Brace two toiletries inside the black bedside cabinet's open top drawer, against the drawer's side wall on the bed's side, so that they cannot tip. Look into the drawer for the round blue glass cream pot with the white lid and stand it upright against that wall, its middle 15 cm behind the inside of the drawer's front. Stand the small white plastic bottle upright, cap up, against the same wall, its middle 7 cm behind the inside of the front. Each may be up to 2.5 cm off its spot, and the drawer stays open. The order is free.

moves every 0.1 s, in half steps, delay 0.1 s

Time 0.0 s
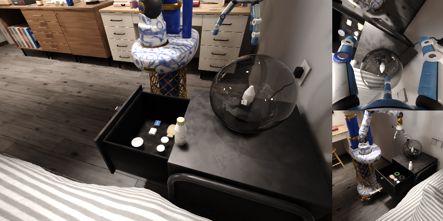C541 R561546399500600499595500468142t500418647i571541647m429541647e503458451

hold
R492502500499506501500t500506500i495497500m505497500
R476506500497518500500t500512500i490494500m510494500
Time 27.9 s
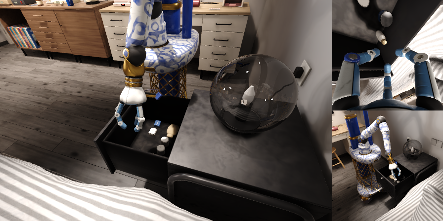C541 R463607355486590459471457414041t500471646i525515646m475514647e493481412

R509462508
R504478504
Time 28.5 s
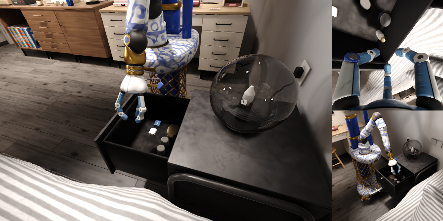C541 R465600357487590460472457414041t500471646i525515646m475514647e489473420

hold
hold
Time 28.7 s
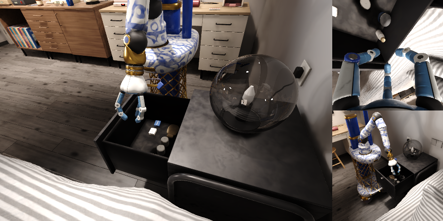C541 R465600357487590460472457414041t500471646i525515646m475514647e489473420

hold
hold
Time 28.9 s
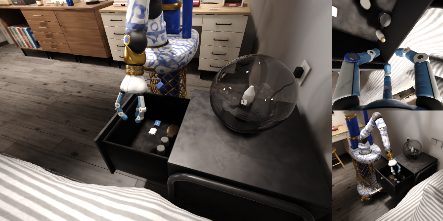C541 R465600357487590460472457414041t500471646i525515646m475514647e488473420

hold
hold
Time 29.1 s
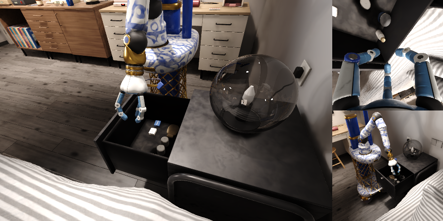C541 R465600357487590460472457414041t500471646i525515646m475514647e488473420

done
